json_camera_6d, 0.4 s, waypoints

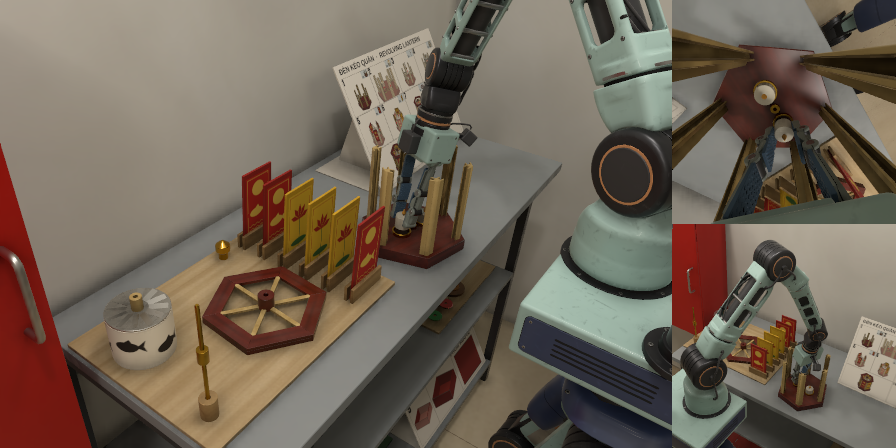R 134 -23 1151, -22 87 44, 49 49 -72, 28. Base. Camera 1501, 4 -84 -55
{"arm": {"position": [0.134, -0.023, 1.151], "rotation": [0.844, -0.061, 0.533, 0.490, 0.491, -0.720], "gripper": 0.028}, "base": [0.000, 0.000, 0.000]}

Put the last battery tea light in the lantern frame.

{"arm": {"position": [0.133, -0.019, 1.154], "rotation": [0.844, -0.061, 0.533, 0.490, 0.490, -0.721], "gripper": 0.022}, "base": [-0.001, -0.001, 0.000]}
